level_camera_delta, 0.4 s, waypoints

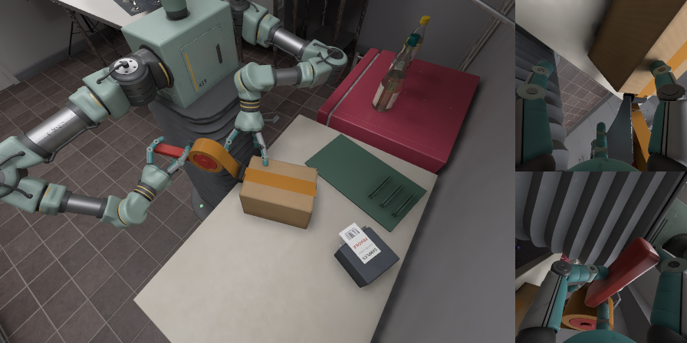R -303 594 481, 41 2 91, 5 -100 -1, 65, tips 0 3 129, 49 35 146, -48 34 147. L -69 628 490, -10 89 -45, 68 -27 -68, 142, tips 0 82 147, 71 -41 147, -71 -41 146. Base. Camera 754, -5 83 55, 100 6 0

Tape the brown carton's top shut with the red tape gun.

R508499497499500498485t500515484i496483500m507484500 L500510501506500504492t500485504i500500500m500500500 B500500500
